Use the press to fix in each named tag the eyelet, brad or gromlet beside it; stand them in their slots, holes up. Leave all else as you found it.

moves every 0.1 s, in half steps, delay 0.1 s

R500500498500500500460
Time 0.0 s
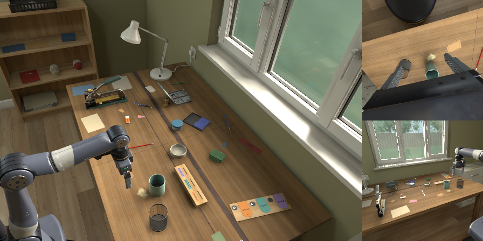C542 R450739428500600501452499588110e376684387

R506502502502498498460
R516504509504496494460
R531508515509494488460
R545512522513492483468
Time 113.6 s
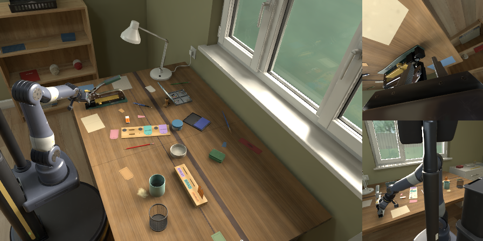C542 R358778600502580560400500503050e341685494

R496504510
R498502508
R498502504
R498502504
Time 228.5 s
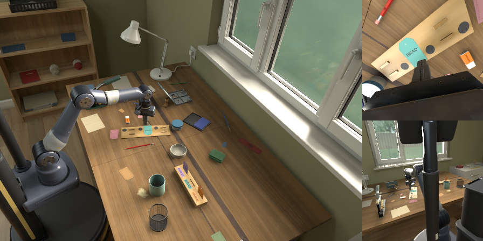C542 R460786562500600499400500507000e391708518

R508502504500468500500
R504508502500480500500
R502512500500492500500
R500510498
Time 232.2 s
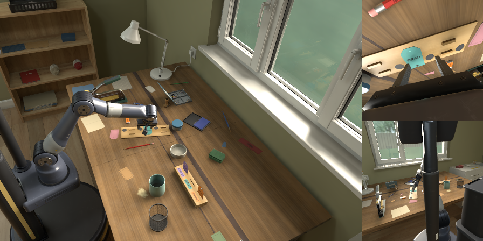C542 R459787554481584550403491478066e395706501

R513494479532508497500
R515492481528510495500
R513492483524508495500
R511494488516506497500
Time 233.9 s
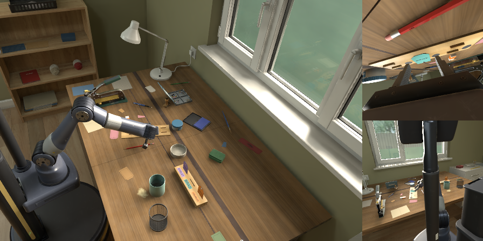C542 R464788549489566574401499486066e398707495

R500510504
hold
R498500498
R498500498500500500460
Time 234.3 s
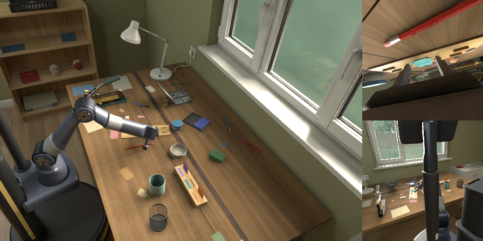C542 R464790550489566574401500486066e398708495

R498498500500500500460
R498498500500500500460
R498498500500500498460
R500500498500500498460
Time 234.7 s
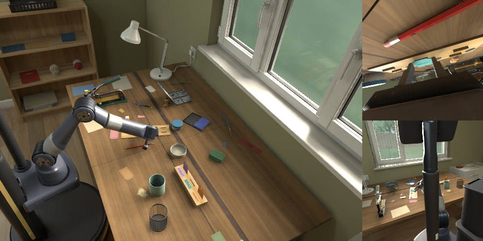C542 R464790550490567574401500486047e398707495

R500500498500500500490
R500498498500500500490
R498498500500500500490
hold
hold
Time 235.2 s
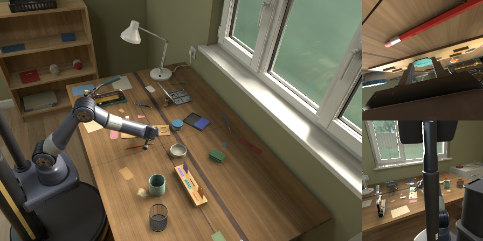C542 R464790550489566574401500486047e398707495

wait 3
R500484500
R498466498
R488452493500506500500
R476448491500512500500
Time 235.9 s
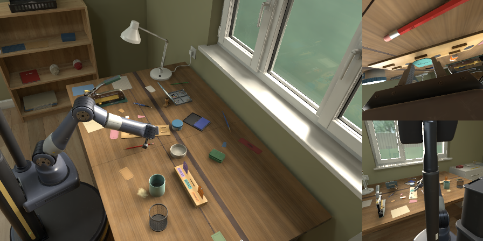C542 R464785550490567574401500486047e395705494

R465448486500518500500
R459454482500522500500
R459460482500522500500
R461464484500522500500
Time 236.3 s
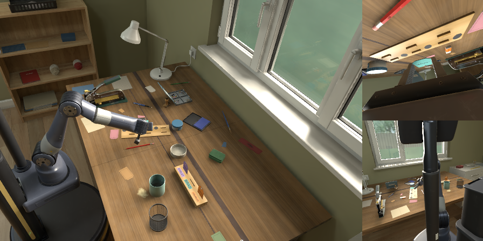C542 R455774546502566575400500503047e380695492

R467468487500524500500
R472474489500524500500
R480480491500522500500
R484482495500524500500
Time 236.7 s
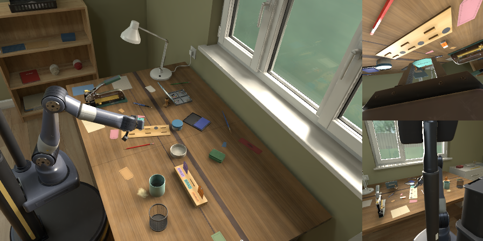C542 R450769543514566574402500518047e366689490

R488486497498524500500
R490490498498524500500
R494492496500524500500
R496494496500524498500
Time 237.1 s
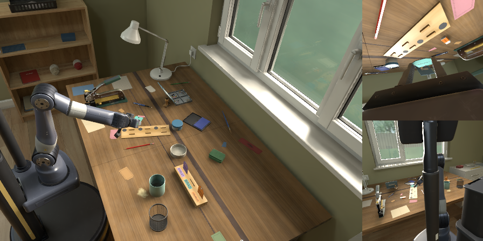C542 R447766543527567569407500536047e357687489

R498496498500524498500
R498498498500524500500
R498498498500524500500
R498498498500524500500
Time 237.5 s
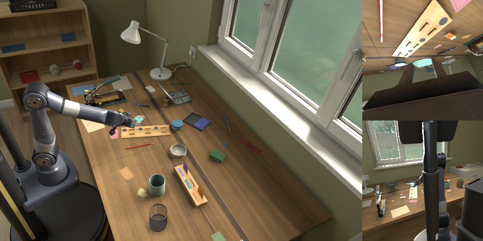C542 R447765542541566563416500554047e350686489

R498498496500522500500
R498498494500522500500
R498498494500524500500
R496498496498524500500
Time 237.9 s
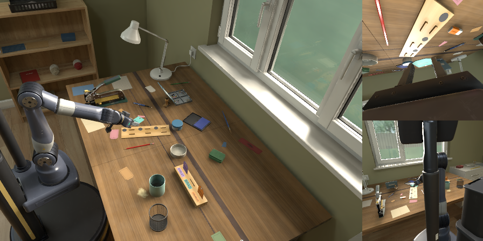C542 R446765541551566555427500568047e345685488

R494498494498520500500
R494498494500518500500
R492500496500516500500
R490500498500514500500
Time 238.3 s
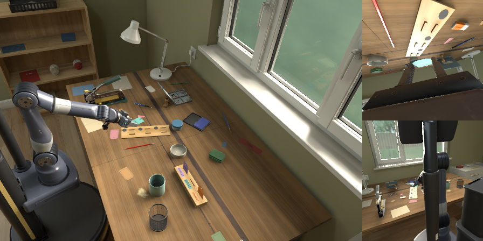C542 R445765540558567547436500577047e341685487

R490500500500512500500
R490500500500510500500
R488500501500510500500
R488502501500508500500
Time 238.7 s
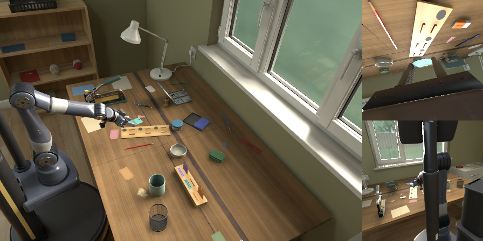C542 R443765540562567542443500582047e338685486

R488502501500508500500
R488502503500508500500
R486500503500506498500
R486500503500504498500
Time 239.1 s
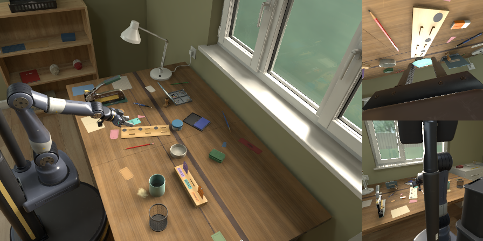C542 R440765541564566538449501586047e336685485

R486502503500504500500
R486502505500506502500
R484500505
R484500505500504500500
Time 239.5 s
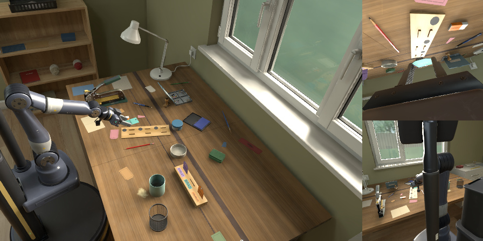C542 R437766542565566536451500587047e334685484

R484502505500504500500
R482504507500504500500
R484504507
R484502507500502500500
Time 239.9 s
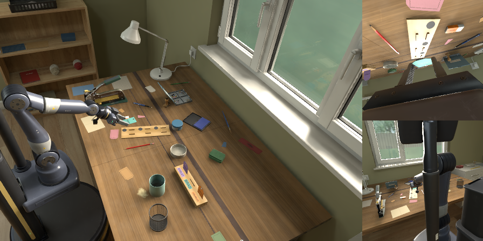C542 R433766544566566534454500589047e333685482

R486500507
R486500505500502500500
R488502503
R490502504
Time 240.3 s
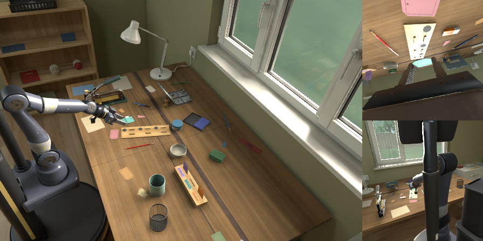C542 R429766545567566533455501589047e332686481

R494502504
R496502504
R498500502500502500500
hold
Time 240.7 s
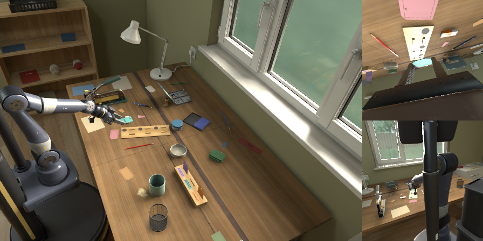C542 R428767546567567533455501590047e332686481

hold
hold
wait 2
R502502500
hold
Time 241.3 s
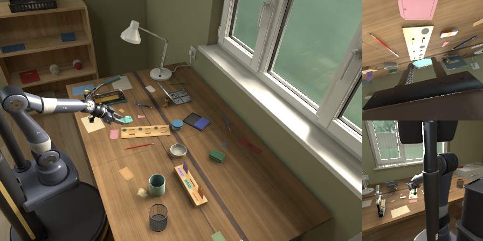C542 R428767546567566533456501590047e332686481

hold
hold
R498500500
R494500502
R492500504
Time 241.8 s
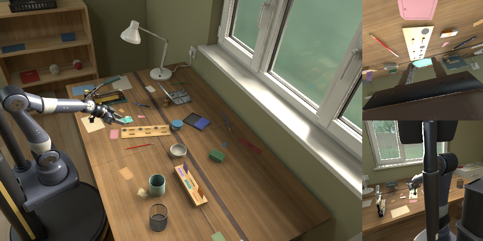C542 R428767546567566533456501590047e332686481

R490500504
R488502505
R484502509
R480502511
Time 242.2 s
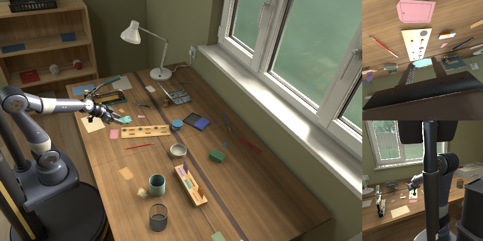C542 R425767548567566533456501590047e331686480

R475504513
R469506515
R465506519
R461506522
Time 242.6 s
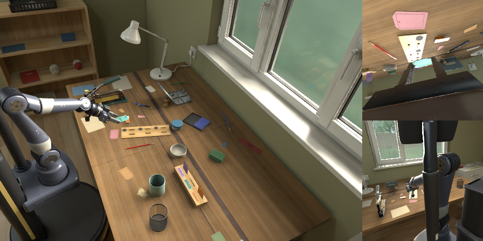C542 R419768551567567533456501590047e331686478

R457508524500500500500
R455508524
R451508526
R447508530500500500500
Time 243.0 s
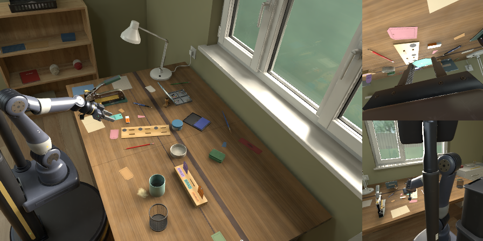C542 R408770557567567532456501590047e333686476

R443510532
R439510533
R434510535
R434510537502500500500
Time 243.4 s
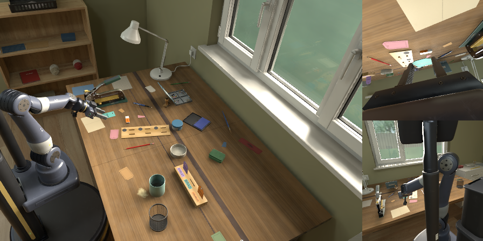C542 R396772563568566532456501590047e337686478

R434512537
R432512537
R432512537
R434512537
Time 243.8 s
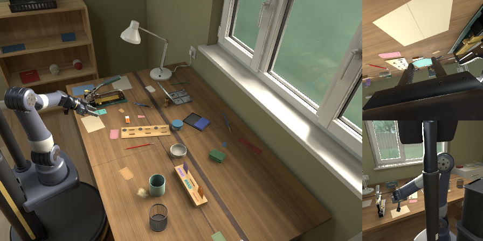C542 R379775572568566532456501590047e339685485

R432510537
R432510537
R432512537
R432512537
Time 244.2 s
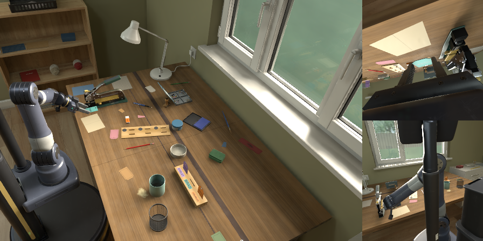C542 R366777579568566532456501590047e337686496

R434510537
R432510537
R432512535
R434512535
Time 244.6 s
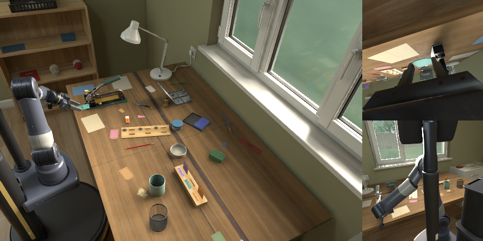C542 R349780588568566532456501590047e332688507

R438510535500500502500
R461504526498500506500
R485500515496498510500
R502498506495498512500
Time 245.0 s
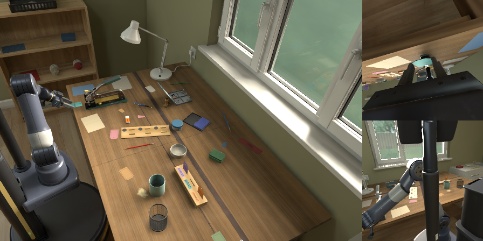C542 R340782594565569531456501590047e328690513

R508496504495500514500
R510496502495500512500
R510498502496500510500
R508498502496500510500
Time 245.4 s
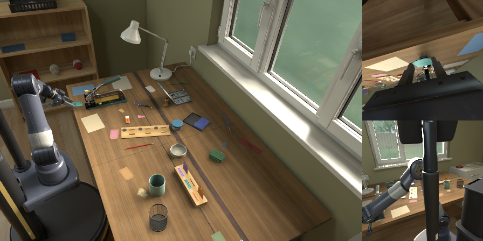C542 R341781595559576528456501590047e330689512

R510496502495500512500
R508496500496500510500
R506498500496500506500
hold
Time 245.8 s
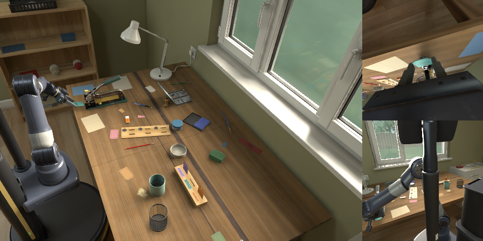C542 R343781595553581526456501590047e332689511

R502498500500500502500
R502498498
hold
hold
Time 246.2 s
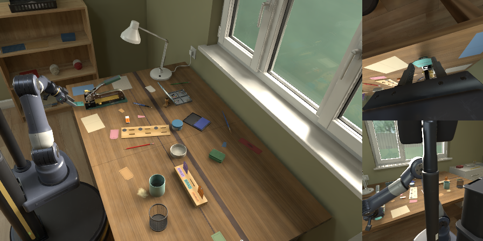C542 R343781595553581526456501590047e332689511

hold
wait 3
R516498501498500502500
R530498501498498504500
R534498503498498506500
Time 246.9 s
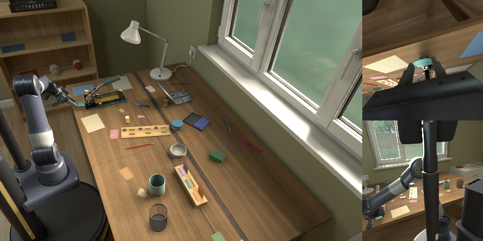C542 R347780596551582525455501589047e333689511

R530498503498500506500
R522498505498500506500
R514498505498500506500
R508498502498500506500
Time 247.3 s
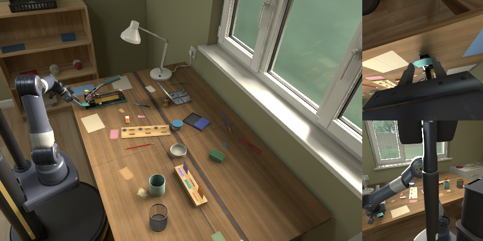C542 R351780597547585523455500589047e335688511

R504500500498500506500
R502500498498500504500
R502502498496500506500
R502502498496500508500
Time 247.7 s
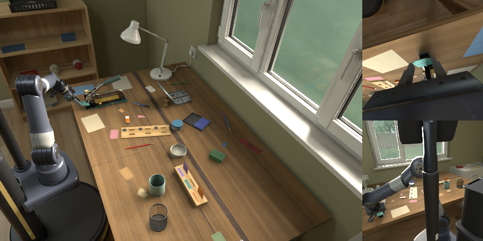C542 R351780597545587522455501589047e336688511

R502500498496500508500
R504498498496500508500
R504498498496500508500
R502498498498502506500
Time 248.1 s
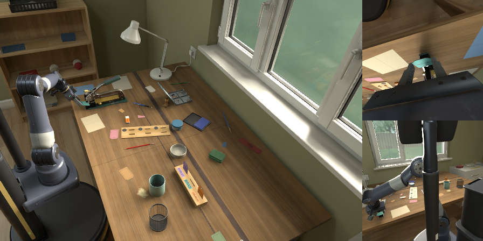C542 R351779598540590520454501589047e337688511

R502500498498502504500
R502500498498500504500
hold
hold
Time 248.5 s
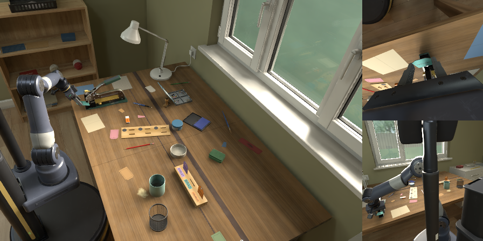C542 R352779598538591519455500589047e337688511

hold
hold
hold
hold
hold
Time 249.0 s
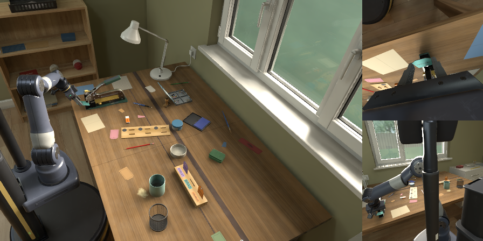C542 R352779598538591519455500589047e337688511

hold
R502500498498500504500
R502498500496500506500
R502498500496500506500
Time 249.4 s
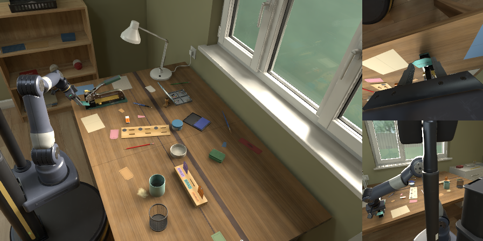C542 R352779598536591518454500589047e337688511

R502500498496500506500
R502500498498500506500
R502500498498500506500
R502498500496502506500
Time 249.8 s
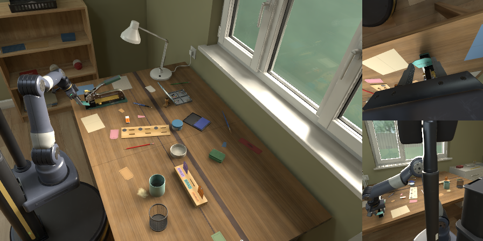C542 R352779598533593516454500589047e338688511

R502498500496500506500
R502500498496500506500
R502500498498500506500
R502500498498500506500
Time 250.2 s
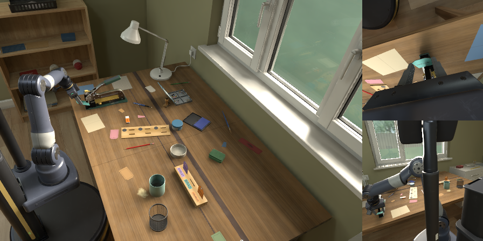C542 R352778598529595514454501589047e338689512

hold
R502500498498500504500
hold
R502500498498500502500
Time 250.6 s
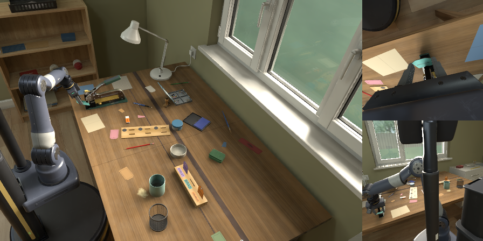C542 R352778598526596513454501589047e339689512

R500500498498500502500
R502500498498502504500
hold
R502502498498500502500
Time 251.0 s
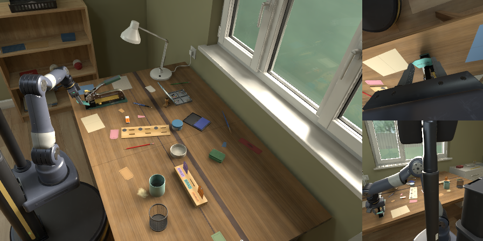C542 R352777598525596512455501589047e339689513

R502502498498500502500
R502500498498500504500
hold
hold
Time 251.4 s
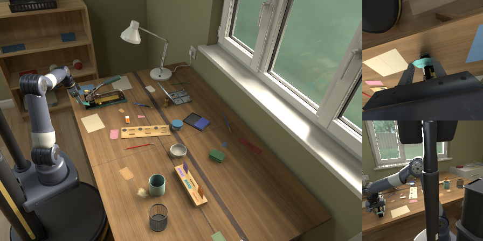C542 R353777598523597511454501589047e339689513

R500500498498500502500
R502500500498500504500
hold
R502502498500500504500
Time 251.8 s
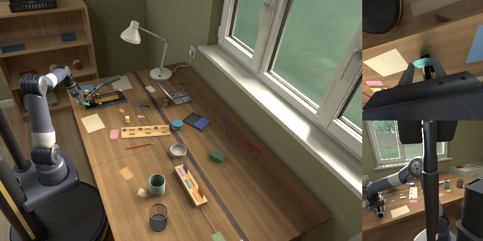C542 R353777598522597510455501589047e339689513

hold
R502500498
R502500500498500502500
R502500500498500504500
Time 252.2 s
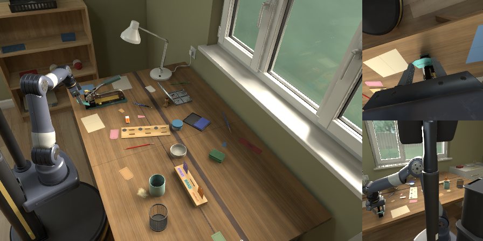C542 R353777598520597509454501589047e340689514

hold
hold
hold
R500500498500500502500
hold
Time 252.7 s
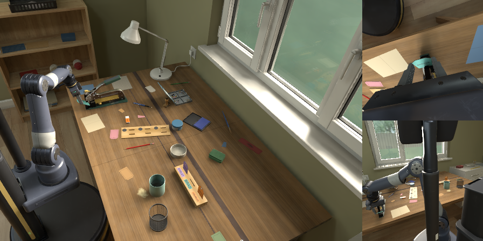C542 R353777598519598509455501589047e340689514

hold
hold
hold
hold
